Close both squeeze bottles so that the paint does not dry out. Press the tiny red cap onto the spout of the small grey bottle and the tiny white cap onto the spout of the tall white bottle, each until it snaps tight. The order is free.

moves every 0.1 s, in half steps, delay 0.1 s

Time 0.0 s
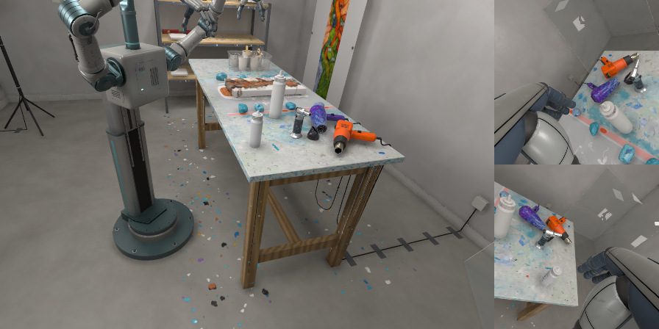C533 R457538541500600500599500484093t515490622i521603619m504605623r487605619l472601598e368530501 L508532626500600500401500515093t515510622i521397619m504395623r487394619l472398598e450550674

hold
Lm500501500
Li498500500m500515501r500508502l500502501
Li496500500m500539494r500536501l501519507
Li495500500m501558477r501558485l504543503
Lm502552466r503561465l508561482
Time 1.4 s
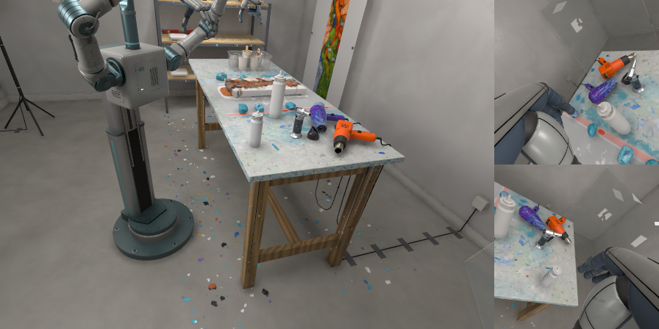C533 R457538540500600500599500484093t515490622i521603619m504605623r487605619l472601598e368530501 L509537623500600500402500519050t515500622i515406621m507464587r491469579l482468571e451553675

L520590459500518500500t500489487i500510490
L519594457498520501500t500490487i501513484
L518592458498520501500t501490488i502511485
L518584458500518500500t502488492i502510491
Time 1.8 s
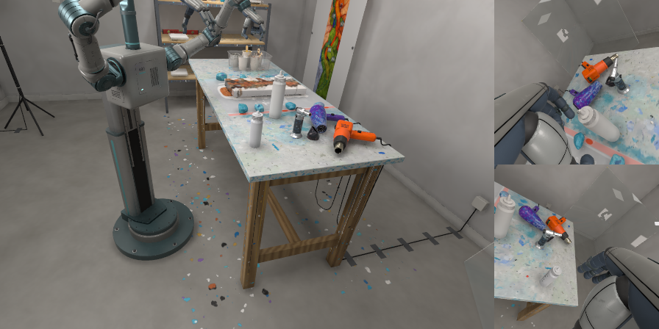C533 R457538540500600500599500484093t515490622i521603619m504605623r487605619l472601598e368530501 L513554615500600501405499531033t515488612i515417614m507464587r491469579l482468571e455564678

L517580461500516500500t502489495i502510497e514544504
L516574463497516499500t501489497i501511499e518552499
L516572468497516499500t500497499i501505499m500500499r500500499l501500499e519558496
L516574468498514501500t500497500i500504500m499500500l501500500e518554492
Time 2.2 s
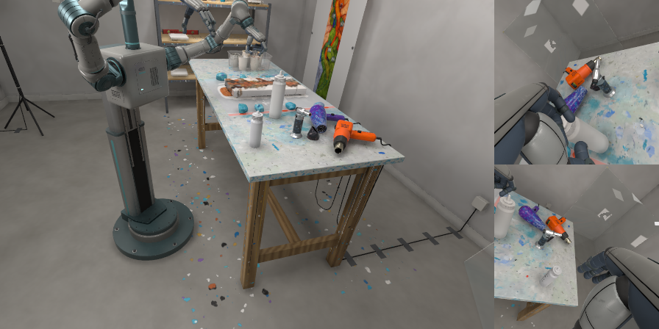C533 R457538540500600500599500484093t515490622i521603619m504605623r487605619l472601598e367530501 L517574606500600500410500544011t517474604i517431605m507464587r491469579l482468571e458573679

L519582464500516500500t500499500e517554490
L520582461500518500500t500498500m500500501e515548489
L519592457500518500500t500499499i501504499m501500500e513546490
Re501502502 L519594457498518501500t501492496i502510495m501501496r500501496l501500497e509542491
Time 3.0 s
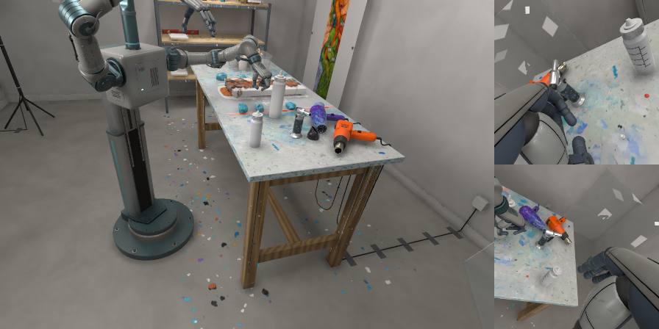C533 R457538541500600500599500484093t515490622i521603619m504605623r487605619l472601598e368530501 L524609589500600500425500566004t518469603i518437604m506464586r491469577l482468569e463593674

L513598470499520498500e503532489
L511596478500518500500
L507586484
L504570491499504498500
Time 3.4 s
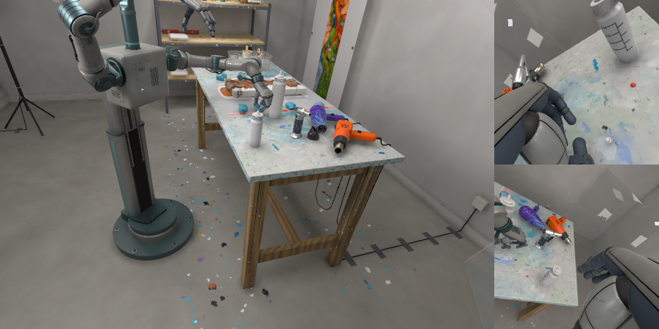C533 R457538540500600500599500484093t515490622i521603619m504605623r487605619l472601598e368530501 L527631582500600500435499576006t517471604i518435605m506464587r491469579l482467570e464600671

L501550497
L500530500
L500514500
hold
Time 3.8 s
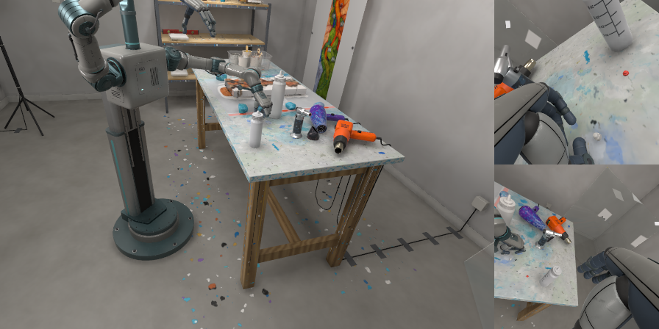C533 R457538540500600500599500484093t515490622i521603619m504605623r487605619l472601598e368530501 L528643581500600500436500577006t517471604i518435605m506464587r491469579l482467570e464603671

hold
L493520495
L486540492
L489544492e495522498
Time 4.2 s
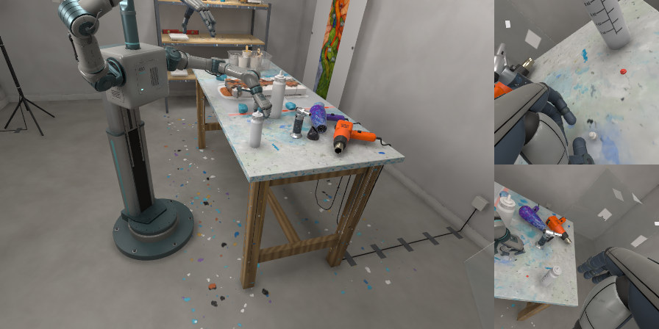C533 R457538540500600500599500484093t515490622i521603619m504605623r487605619l472601598e368530501 L527647580500600500436500577006t517471604i518435605m506464587r491469579l482467570e464603671

L498536497e495524496
L500528500e498514497
L500518500e497510499
L500508500
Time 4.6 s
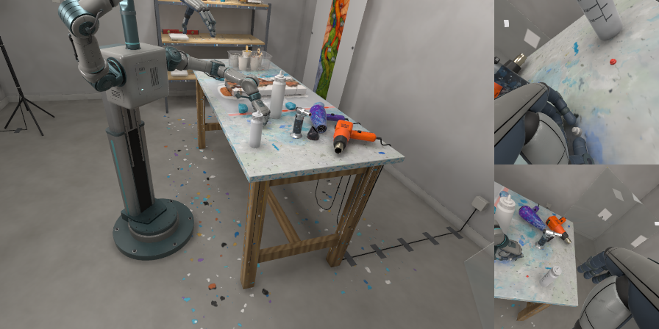C533 R457538540500600500599500484093t515490622i521603619m504605623r487605619l472601598e368530501 L526654580500600500436500577006t517471604i518435604m506464587r491469579l482467570e463607671

Li500499501
L500506500501500502500
Li500498501
L500504500t500495500i500503501
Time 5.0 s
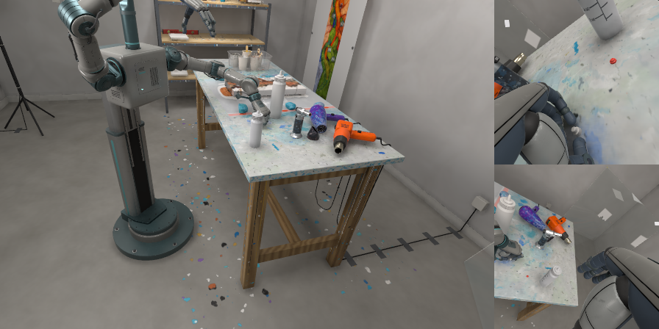C533 R457538541500600500599500484093t515490622i521603619m504605623r487605619l472601598e368530501 L526654580500600500436500577006t517471604i518435604m506464587r491469579l482467570e463608671

L498502501
L498498501i500504500
Lt500497500i500504499
Li501505499
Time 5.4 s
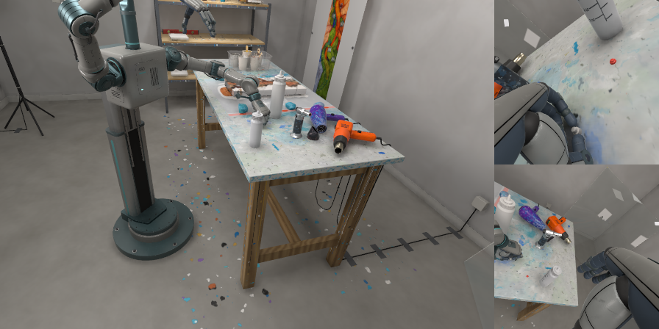C533 R457538540500600500599500484093t515490622i521603619m504605623r487605619l472601598e368530501 L526654580500600500436500577000t517466604i518438604m506464587r491469579l482467570e463608671

Lt500498500
Lt500498500i501504499
Lt500497500i500504499
Lt500501500i500501500r500500499
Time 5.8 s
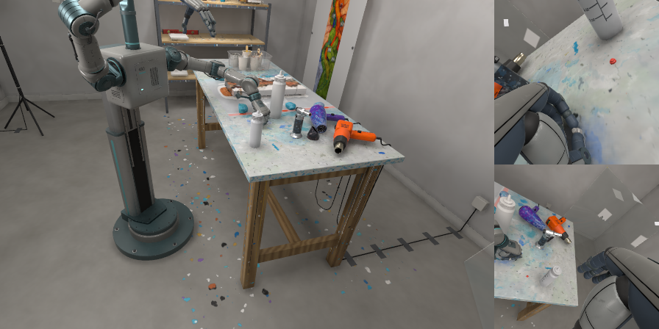C533 R457538540500600500599500484093t515490622i521603619m504605623r487605619l472601598e368530501 L526653580500600500436500577000t517464604i519443604m506464587r491469579l482467570e463608671

Lt500499498i500502499m500500498r500500498l501501499
Lt501497497i501503498m501502496r500501496l501501497
Lt501496498i501504498m501502496r500501496l501501496
Lt501496499m501502496r500501496l501501496
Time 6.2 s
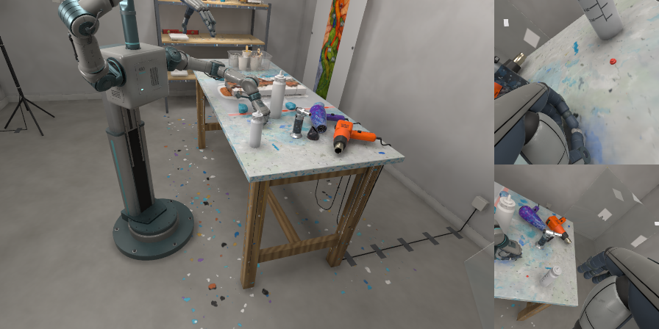C533 R457538540500600500599500484093t515490622i521603619m504605623r487605619l472601598e368530501 L526653580500600500436500577000t517463603i519443603m506465585r491469577l482468569e463608671

Lt500496498i500504498m500502496r500501496l501501496
Lm500502496r500501496l501500496
Lm500501496r500501496l501500496
Li501504498m500501496r500501496l501500496
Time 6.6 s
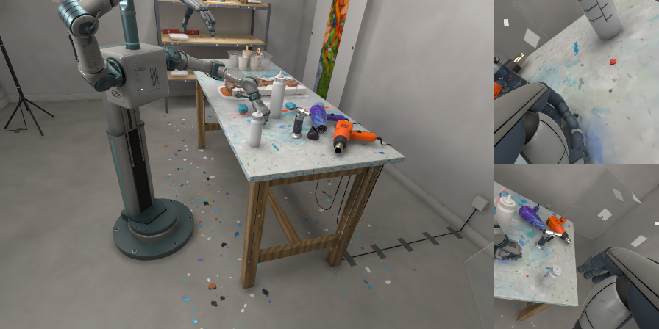C533 R457538540500600500599500484093t515490622i521603619m504605623r487605619l472601598e368530501 L526653580500600500436500577000t517463604i519444603m507468579r492470572l483469563e463608671

Lm500501496r500501496l501500496
Lm500501496r500501496l501500497
L502500499m500500496r500500496l500500497
L502498499
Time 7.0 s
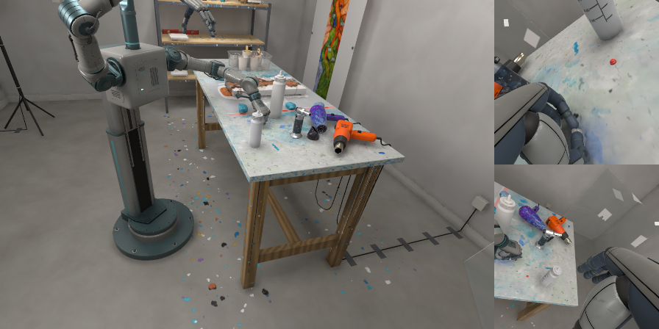C533 R457538540500600500599500484093t515490622i521603619m504605623r487605619l472601598e368530501 L526653580500600500436500577000t517462604i520444603m507468575r492472568l484469559e463608671

L500498500m500500497r500500497
L500496500
L500492500t501495497i501505497m500499498r500500497
L500486500
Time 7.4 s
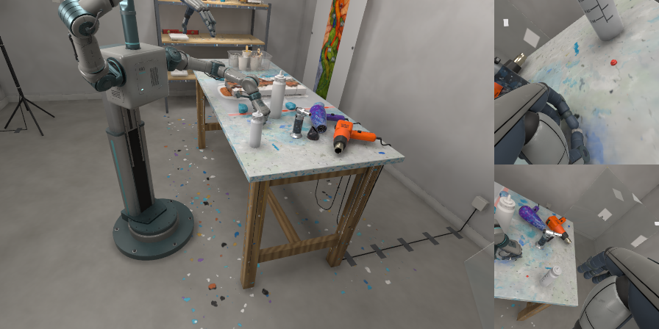C533 R457538540500600500599500484093t515490622i521603619m504605623r487605619l472601598e368530501 L526652580500600500436500577000t517462604i520444603m507468571r492472565l483469556e463608671

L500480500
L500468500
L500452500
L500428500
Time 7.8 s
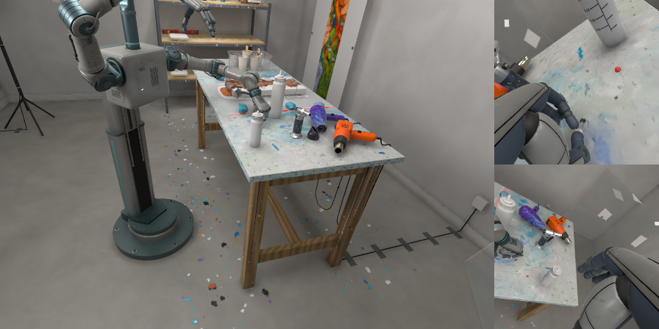C533 R457538540500600500599500484093t515490622i521603619m504605623r487605619l472601598e368530501 L526648580500600500436500577000t518462604i520444603m507467570r492472564l483469556e463606671

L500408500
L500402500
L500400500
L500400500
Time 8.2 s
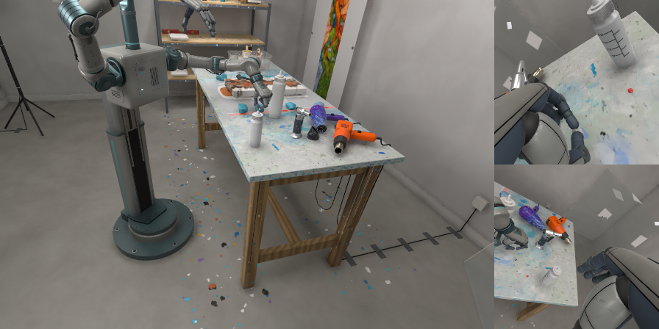C533 R457538540500600500599500484093t515490622i521603619m504605623r487605619l472601598e368530501 L526630580500600500436500577000t518462604i520444603m507467570r492472564l483469556e465601670

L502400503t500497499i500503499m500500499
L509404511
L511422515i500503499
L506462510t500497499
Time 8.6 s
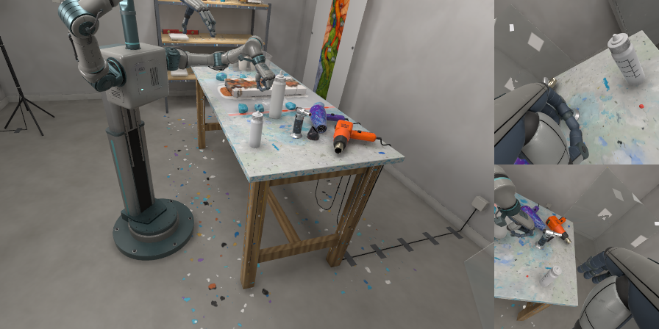C533 R457538540500600500599500484093t515490622i521603619m504605623r487605619l472601598e368530501 L527606581500600500436500577000t518459602i520448602m507467570r492472564l483469556e468594666

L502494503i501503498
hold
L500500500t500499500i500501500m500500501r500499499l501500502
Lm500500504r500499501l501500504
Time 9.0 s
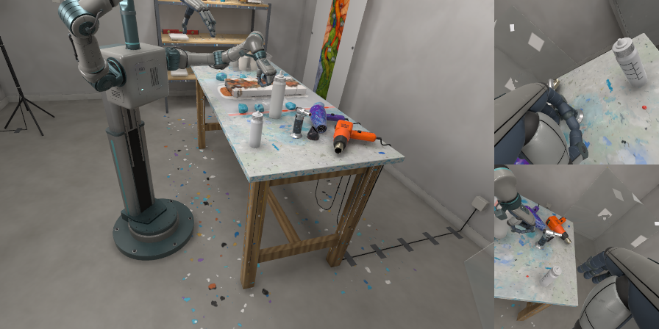C533 R457538540500600500599500484093t515490622i521603619m504605623r487605619l472601598e368530501 L528603582500600500436500577000t518459603i521448602m507467570r492472564l483469556e469592666

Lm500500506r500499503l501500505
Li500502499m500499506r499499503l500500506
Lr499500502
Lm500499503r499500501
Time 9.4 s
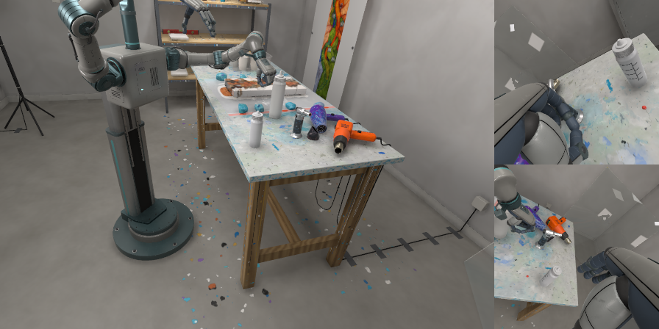C533 R457538540500600500599500484093t515490622i521603619m504605623r487605619l472601598e368530501 L528603582500600500436500577000t518459603i520447602m507467576r492470569l483469561e469592666

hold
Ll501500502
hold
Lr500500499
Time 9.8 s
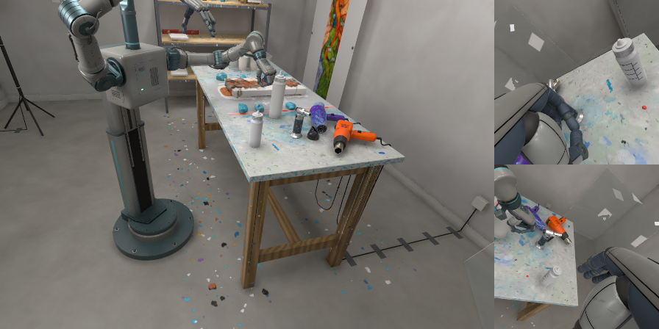C533 R457538540500600500599500484093t515490622i521603619m504605623r487605619l472601598e368530501 L528603582500600500436500577000t518459603i520447602m507466578r491471570l483469562e469592666

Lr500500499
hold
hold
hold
